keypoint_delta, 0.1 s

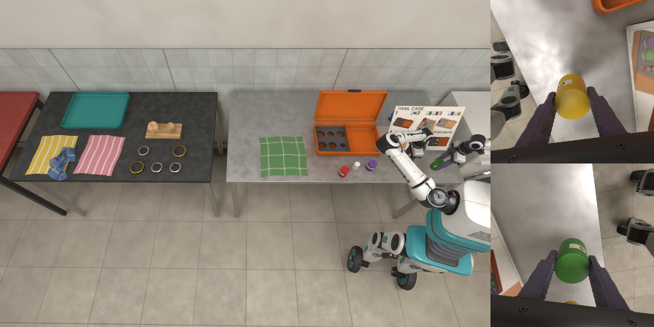R 1146 1410 774, -13 99 5, -35 0 -94, 51. L 979 1429 815, 14 99 -2, 16 0 99, 50. Base. Camera 1530, -1 87 48, 100 1 0

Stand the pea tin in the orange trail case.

R493488506508499494497499516 L486474510502500490499500507
